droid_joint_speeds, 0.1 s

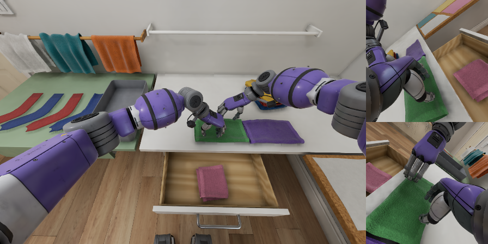R joints 99 36 -109 48 -38 62 84, 559 -222 858, 0 0 -100, 3 100 0, 44, tips 15 17 124, 21 76 125, 4 76 125, -12 77 121. L joints 79 9 -77 73 78 -56 -35, 466 -127 858, -1 0 -100, -1 100 0, 44, tips 15 -17 124, 21 -76 126, 4 -77 125, -13 -77 121. Torso joints 473. Base. Head 0 52. Camera 141 0 1356, 62 0 -78, 0 -100 0

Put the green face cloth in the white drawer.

[-0.05, -0.17, 0.01, -0.08, -0.02, -0.05, 0.03, 0.54, 0.000, 0.000, 0.000, 0.000, 0.000, 0.000, 0.000, 0.000, 0.000, 0.000, 0.000, 0.000, -0.01, -0.21, -0.01, -0.25, -0.02, 0.04, -0.05, 0.54, 0.000, 0.000, 0.000, 0.000, 0.000, 0.000, 0.000, 0.000, 0.000, 0.000, 0.000, 0.000, 0.000, 0.000, 0.000, 0.00, 0.00, 0.00]
